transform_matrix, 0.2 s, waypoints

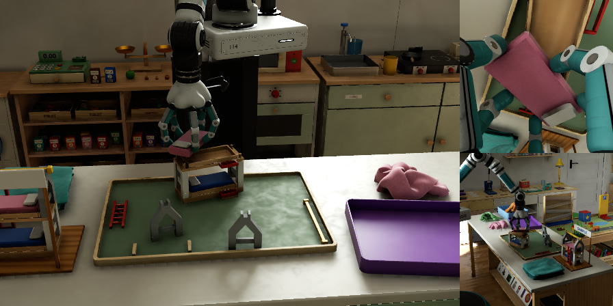R 462 -306 165, 0 0 -100, 68 -73 0, 100, tips 0 -60 146, 35 -12 145, 36 47 147, -33 43 146, -34 -11 145. Base. Camera 1607 -716 703, -82 37 -43, 41 91 0
matrix: 0.734 0.679 0.002 0.462 0.679 -0.734 0.000 -0.306 0.001 0.001 -1.000 0.165; gripper: 0.100; thumb: 0.000 -0.060 0.146; index: 0.035 -0.012 0.145; middle: 0.036 0.047 0.147; ring: -0.033 0.043 0.146; little: -0.034 -0.011 0.145
base: 0.000 0.000 0.000

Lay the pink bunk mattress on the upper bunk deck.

matrix: 0.928 0.372 0.000 0.471 0.372 -0.928 -0.001 -0.284 0.000 0.001 -1.000 0.165; gripper: 0.085; thumb: 0.000 -0.054 0.146; index: 0.029 -0.009 0.143; middle: 0.028 0.041 0.146; ring: -0.024 0.036 0.145; little: -0.030 -0.010 0.143
